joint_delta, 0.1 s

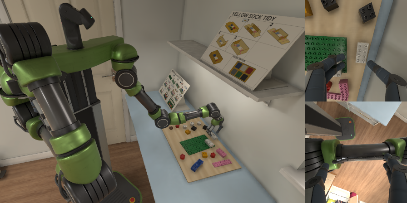R joints 3 79 131 2 110 -2, 248 -231 1395, 0 0 -100, 100 0 0, 126, tips 0 -75 146, 12 74 147, -12 74 147. L joints 47 28 77 -9 -67 -166, 494 683 849, 0 -1 -100, 49 87 -1, 53, tips 0 35 145, 12 -34 147, -12 -34 147. Torso joints 595. Base. Camera 726 -324 1699, -54 65 -54, 76 65 2

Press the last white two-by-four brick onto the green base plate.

R501500500501500500500 L515513455509541486501t500500500i500500500m500500500 B500500500
